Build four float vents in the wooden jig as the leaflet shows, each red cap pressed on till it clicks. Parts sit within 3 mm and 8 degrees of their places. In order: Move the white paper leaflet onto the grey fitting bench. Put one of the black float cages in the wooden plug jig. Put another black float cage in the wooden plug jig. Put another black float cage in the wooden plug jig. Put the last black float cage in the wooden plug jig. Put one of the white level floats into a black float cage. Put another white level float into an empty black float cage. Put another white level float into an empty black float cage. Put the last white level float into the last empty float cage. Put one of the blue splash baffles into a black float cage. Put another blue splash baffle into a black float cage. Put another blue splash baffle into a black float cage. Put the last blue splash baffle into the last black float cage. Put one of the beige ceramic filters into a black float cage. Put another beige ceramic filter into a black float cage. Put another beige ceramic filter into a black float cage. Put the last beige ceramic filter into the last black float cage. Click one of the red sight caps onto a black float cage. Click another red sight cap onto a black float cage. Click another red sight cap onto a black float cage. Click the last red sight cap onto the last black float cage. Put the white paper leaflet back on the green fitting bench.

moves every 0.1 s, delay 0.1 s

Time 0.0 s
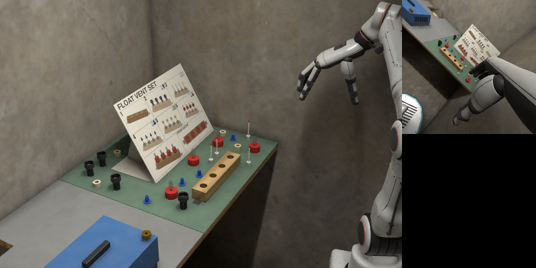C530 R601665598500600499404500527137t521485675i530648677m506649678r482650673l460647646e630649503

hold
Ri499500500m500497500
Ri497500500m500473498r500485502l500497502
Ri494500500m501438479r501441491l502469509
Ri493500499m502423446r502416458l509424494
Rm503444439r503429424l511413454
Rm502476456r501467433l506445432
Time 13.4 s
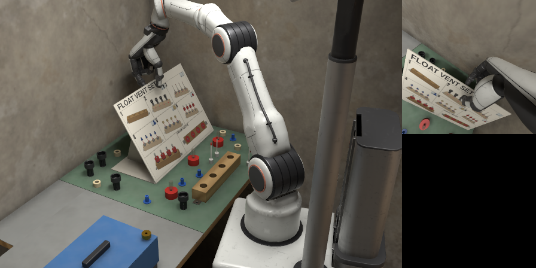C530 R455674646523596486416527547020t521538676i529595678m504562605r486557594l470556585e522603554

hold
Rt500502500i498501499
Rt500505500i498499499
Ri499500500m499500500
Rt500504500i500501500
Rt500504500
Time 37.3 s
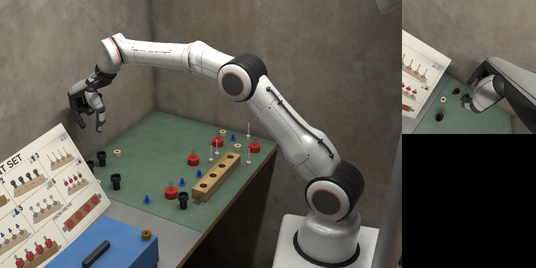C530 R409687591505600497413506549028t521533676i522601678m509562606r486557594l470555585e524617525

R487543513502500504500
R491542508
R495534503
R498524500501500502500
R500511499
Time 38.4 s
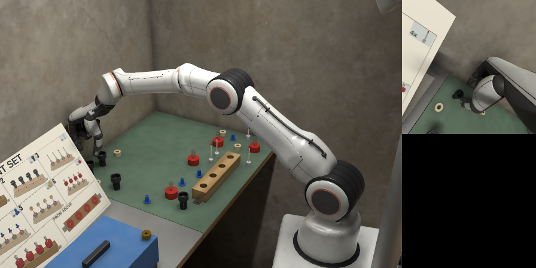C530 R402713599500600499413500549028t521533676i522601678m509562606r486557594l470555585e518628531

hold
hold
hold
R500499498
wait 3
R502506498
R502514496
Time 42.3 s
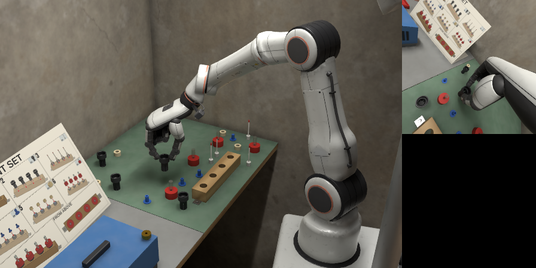C530 R474705575498600501400498504015t521542676i522591678m509564589r485560579l469560572e565589508

R552501485499492498500
R550502485499493498500
R546505486499493498500
R533509490
R520511494498497498500
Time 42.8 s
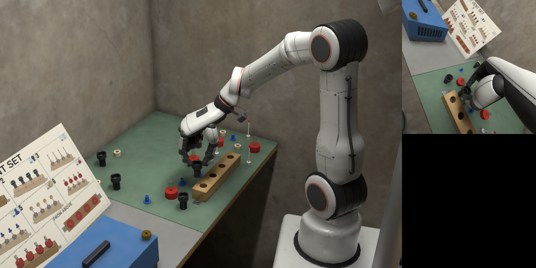C530 R499707567498600501400498492015t521542676i522591678m509564589r485560579l469560572e574587499

R509508497
hold
hold
hold
hold
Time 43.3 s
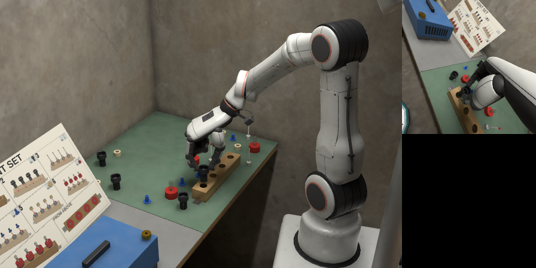C530 R501709567500600499400500491015t521542676i522591678m509564589r485560579l469560572e574587500

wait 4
R500500500
hold
R500500500
hold
hold
R500501500
R500503500
R500504499
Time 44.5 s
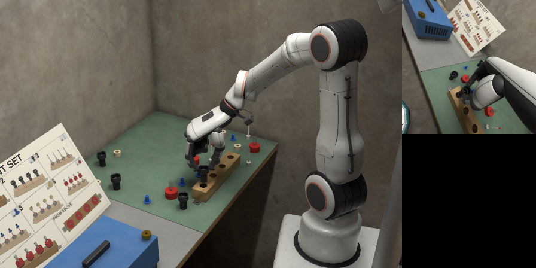C530 R501710567500600499400500491015t521542676i522591678m509564589r485560579l469560572e574587501

R500504499
R500504499
R500505500
R501505500
R501505500
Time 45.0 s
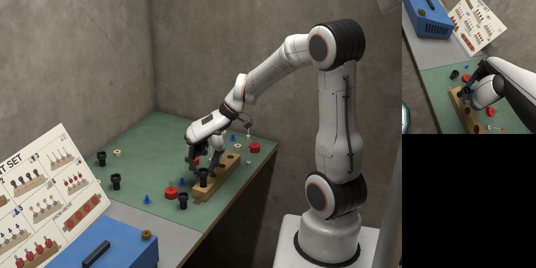C530 R501713567500600499400500491015t521542676i522591678m509564589r485560579l469560572e573587503

R500505500
R500505500
R500504499
R501504499
R501504499
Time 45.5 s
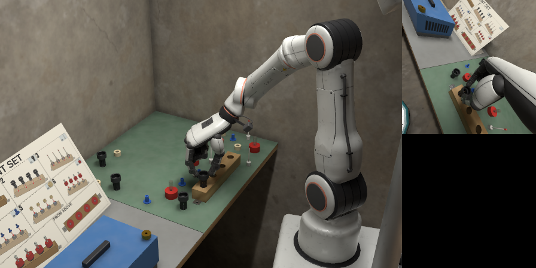C530 R501715567500600499400500491015t521542676i522591678m509564589r485560579l469560572e572588504

R500505500
R500505500
R500505500
R501505499
R501505499
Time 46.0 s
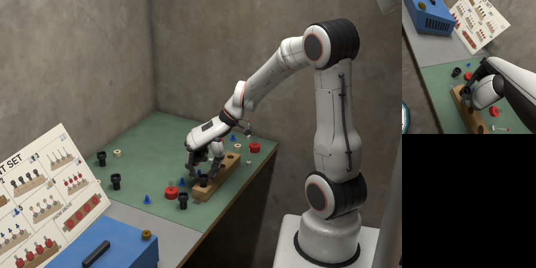C530 R501718567500600499400500491015t521542676i522591678m509564589r485560579l469560572e571588506

R500504499
R500504500
R500505500
R501505500
R501505499t500504499i500496499
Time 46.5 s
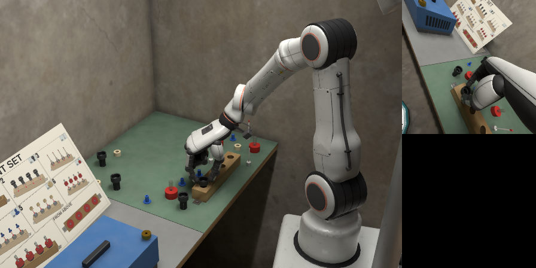C530 R501721567500600499400500491015t521542676i522591678m509564589r485560579l469560572e570589508

R500504499t501500500i500499500
R500503499t500499500i500501500
Rt500498500i500502500
Rt500498500i500502500
R500500500t500497500i500503500
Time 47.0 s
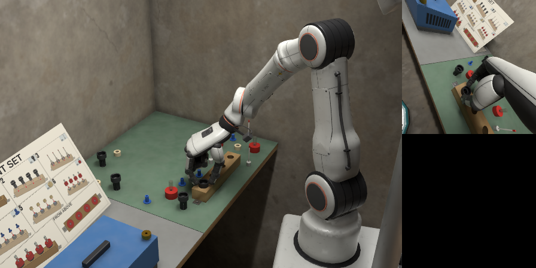C530 R501723566500600499400500491018t521540676i522593678m509564589r485560579l469560572e570589509

Rt500493500i500506500m500499506r500500504l501497503
Ri500506500m500498510r500498505l500498504
Rm499499512r500497510l501497508
Rm499500509l501499505
R500494499m500500506r500500505
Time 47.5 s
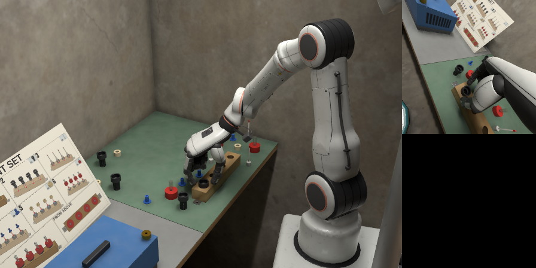C530 R501723567500600499400500491027t521533676i522600678m509562600r486558587l469556578e569589509

R500484499r500500503l501500502
R493477492500498500500m500500502r500500503l500500502
R482478481500496500500r500500503l500500502
R472483471500494500500r500500502l500500503
R467491467500493500500
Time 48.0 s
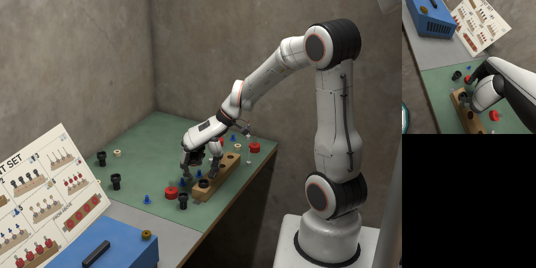C530 R495714561500600500401500487028t521532676i522601678m509561605r486558593l469556582e572587501

R472501472500494501500
R483510483499496501500l501499501
R493511492
R498506497
hold
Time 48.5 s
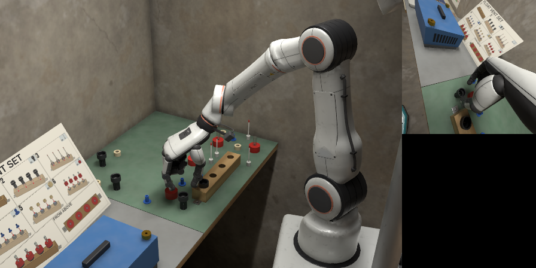C530 R485716551501600499402500479028t521532676i522601678m509561605r486557593l470555585e568588502

hold
hold
hold
hold
hold
R501505500
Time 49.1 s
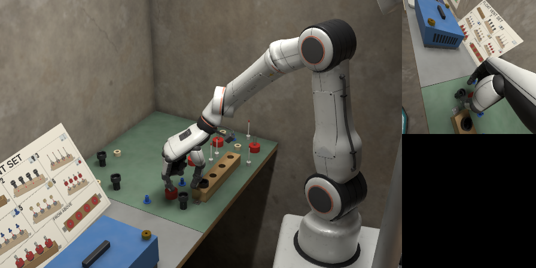C530 R485716551500600499402500479028t521532676i522601678m509561605r486557593l470555585e568588502

R502510500
R502514500
R501514500t500502500i500497500
R500511500t500508500i500492500
R500507500t500501500i500499500
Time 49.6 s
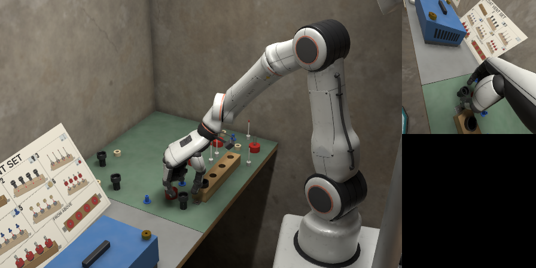C530 R485723551500600499402500479026t521533676i522600678m509561605r486557593l470555585e566589505

R501503499t500505499i500496499m500500499r500500499l500500499
Rt500501500i499498500m500500501r500500501l501500500
Rt500503500i499496500
R500499500t500502500i500497500r500500501l500500501
Rt500503500i500495500
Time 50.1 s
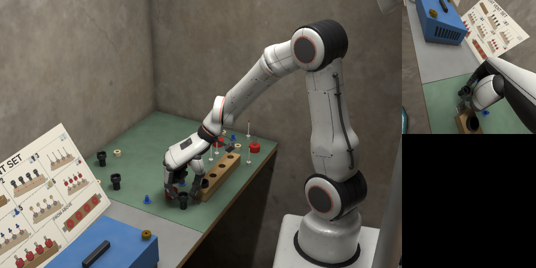C530 R485724551500600499402500479018t521539676i521594678m509561605r486557594l470555585e565589506

Rt500503500
Rt500503500
Rt500501500i500497499m500501500r500500499l501500499
R501498500t500505499i501494498m500501497r500500497l501501497
R501490501500501500500t500508498i501490497m500499495r500500496l501501496
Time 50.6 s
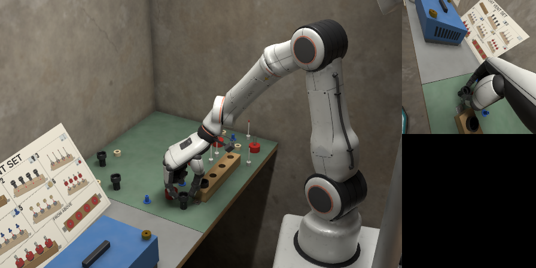C530 R485724551500600499402500479015t521540677i522591678m509562605r486557593l470555584e565589506

R500480504500502500500t501509498m500500495r500500496l501501496
R501472515500505500500t501510498i501491498m500500495r500500496l501501496
R504470527500508500500m500500495r500500496
R509473538500510500500m500500496r500501496l500501497
R516481543500511499500m500500496r500501496l500501497
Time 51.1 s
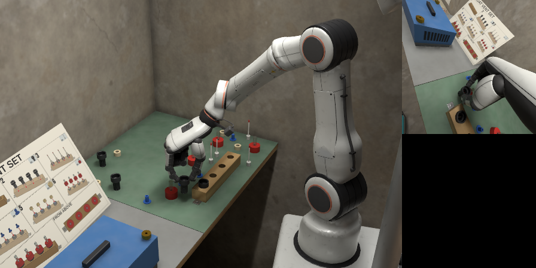C530 R487711562499600499400499490014t521541676i522590678m509562597r486557587l470557578e570588503

R525489541500512499500m500500496r500501496l500501497
R532493537500513500500
R538498529501511500500m500500496r500501496l500501497
R539503521501509499500
R529509511501506499500m500501497r499501497l500501498
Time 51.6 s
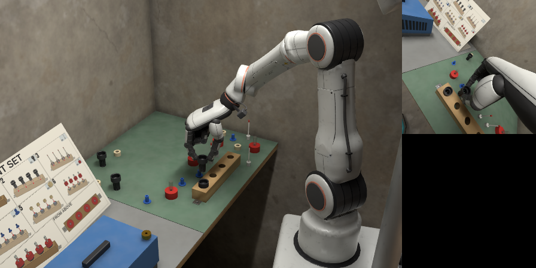C530 R502707579499600499401499510014t521541676i522590678m509562591r486559582l469559574e573587504

R517512505501504499500
R508509501m500502499r499502499
hold
R500500499
hold
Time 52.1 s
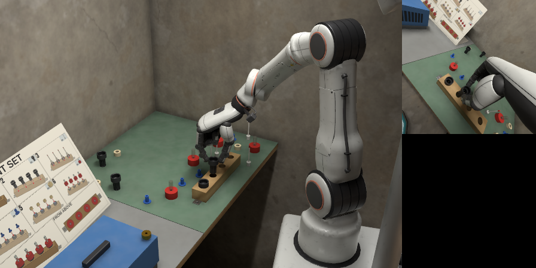C530 R509711582499600499401499515015t521541676i522591678m510564589r485560580l469559573e574587504

hold
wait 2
R500500499500500499500
R499502499500500498500
R499504499500500498500
R500505500
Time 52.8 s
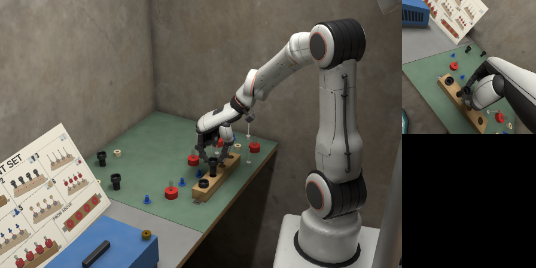C530 R508712581502600499401502515015t521541676i522591678m510564589r485560580l469559573e574587505

R501505500
R501505499
R500505499
R500505499
R500506500
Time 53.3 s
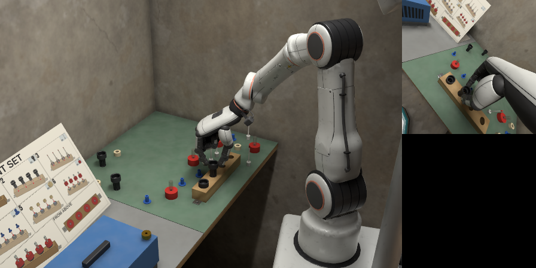C530 R508715581502600499401502515015t521541676i522591678m510564589r485560580l469559573e573588506

R501505500
R501505499
R500505499
R500505499
R500505499
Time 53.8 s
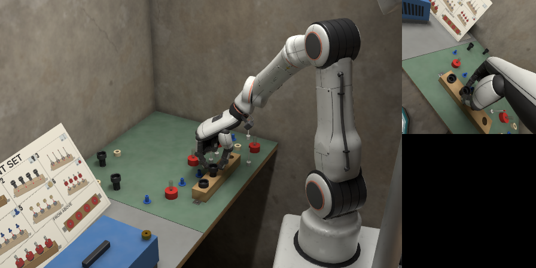C530 R508718581502600499401502515015t521541676i522591678m510564589r485560580l469559573e572588508

R501505499
R501505500
R500505500
R500505500
R500505499t501505499i501496499
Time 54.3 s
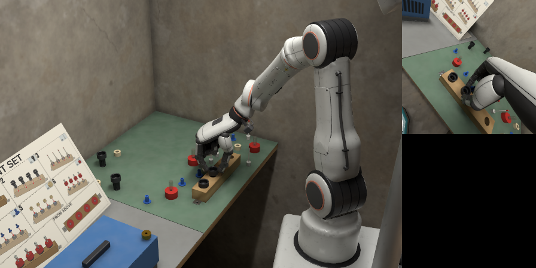C530 R508721581502600499401502515015t521541676i522591678m510564589r485560580l469559573e571589510

R501505499t500499500i500499500
R500504499i500501500
Rt500498500i500501500
Rt500498500i500503500
Rt500498500i500504500
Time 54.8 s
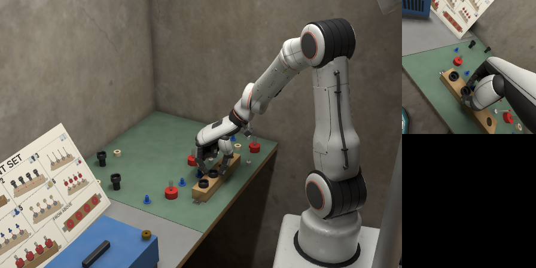C530 R508723581502600499401502515018t521539677i522592678m510564589r485560580l469559573e571589511

Rt500493500i499509500m500497504r500499502l501498503
Rt500494500i499510500m500499508r500497509l500498504
Rt500496500i499508500m499499508l501497508
Ri500502500m499500509r500499505
R500494500i500499500m499500508r500500503l500500504
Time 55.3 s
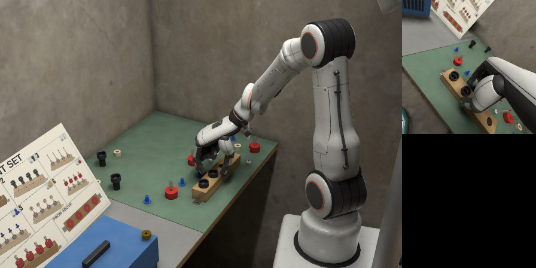C530 R508723581502600499401502515029t521532677i521603678m509562597r486557588l469556579e571589511

R500486499m500500503r500500503l500500502
R491481498i500498500m500500503l501500503
R475483498m500500503r500500503l501499503
R461487497r500500503
R453490497
